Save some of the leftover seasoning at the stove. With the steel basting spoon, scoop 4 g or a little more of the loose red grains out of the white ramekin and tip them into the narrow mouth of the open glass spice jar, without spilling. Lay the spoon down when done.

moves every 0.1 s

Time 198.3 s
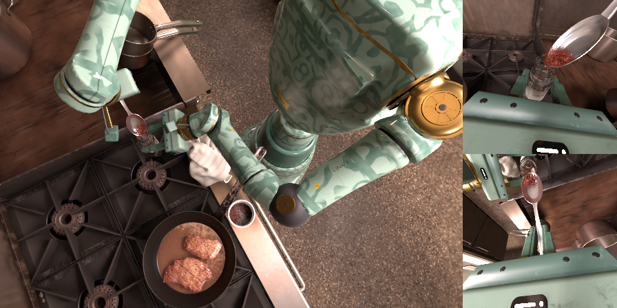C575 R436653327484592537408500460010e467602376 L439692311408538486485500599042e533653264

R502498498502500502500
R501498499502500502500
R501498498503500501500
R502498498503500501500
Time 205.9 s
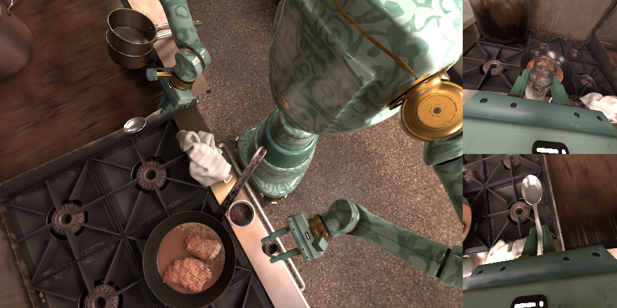C575 R448707341447580471451500587010e461641424 L524696237415538463460500592042e622631230

R495515497 L499522500
R493522496 L498531499
R489532494 L497535499
R487539493500500500500 L498535499e478519498
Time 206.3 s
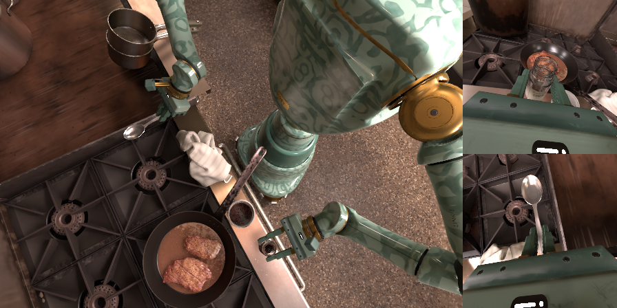C575 R443719339447580471452500588010e462646422 L523710237415537463460500592042e615638229

R486544492e504519483 L498536499e477519499
R486544493e505519482 L498535498
R489540494e506517484 L499536499
R493535496 L499535499
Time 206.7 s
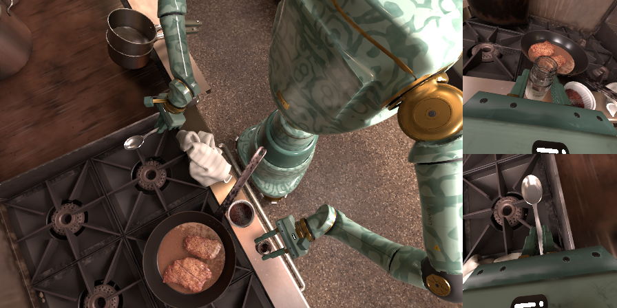C575 R438737336447580471452500588010e464654414 L521726236415537463460500592042e606647229

R496527498 L498528499
R498520499 L498521500
R499513500 L499514500
R500508500 L499509500
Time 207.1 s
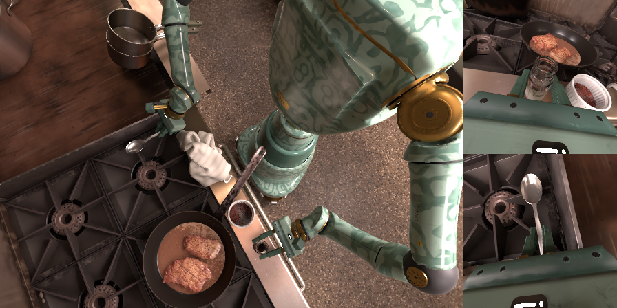C575 R437745335447580471451500587010e467659411 L521734236415537463460500592042e601654231

hold
L501502500
hold
hold
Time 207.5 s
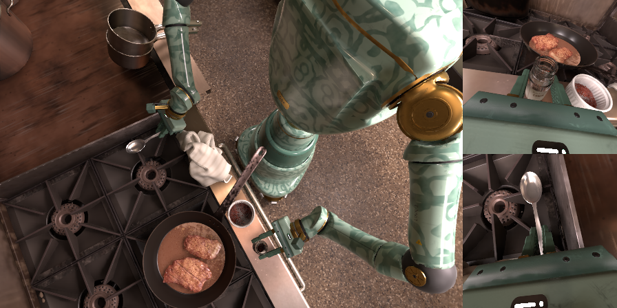C575 R437746335447579471451500587010e467660410 L520734236415537463460500592042e601654232

L500500500500500500500
hold
hold
hold
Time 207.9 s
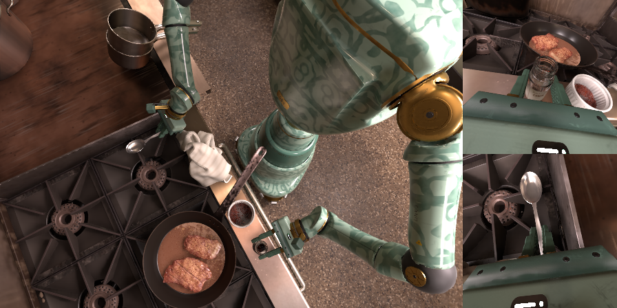C575 R437746335447580471451500587010e467660410 L520734236415537463460500592042e601654232

hold
hold
hold
hold
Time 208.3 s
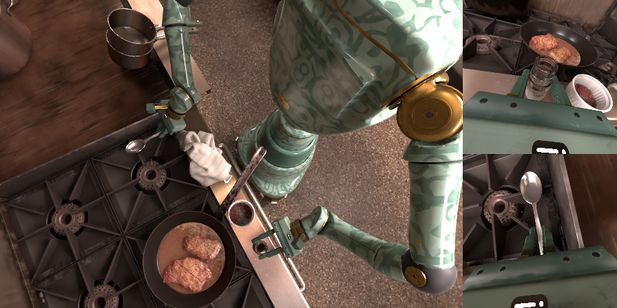C575 R437746335447580471451500587010e467660410 L520734236415537463460500592042e601654232

R500500500500500500526 L500500500500500500533
hold
R500500500
hold
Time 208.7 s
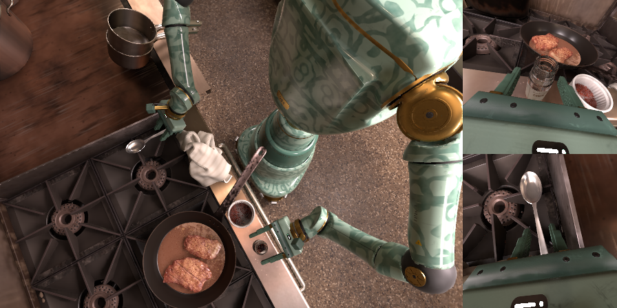C575 R437746335447580471451500587036e467660410 L520734236415537463460500592075e601654232

R500498500 L501499501
R501494501 L505500502
R502489502 L511501504500499499503
R504479502 L518499507
